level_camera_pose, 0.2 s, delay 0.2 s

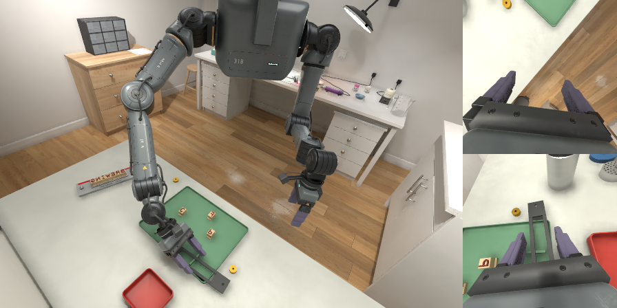R -48 732 345, 66 63 -41, -53 0 -85, 58. L 272 603 468, -11 99 -8, 14 10 98, 94. Base. Camera 1580, 6 63 78, 100 -10 0
R488683336566563459447500415058 L568651367489599492514510598094 B500500500

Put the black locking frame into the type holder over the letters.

R488688336566563459447500415058
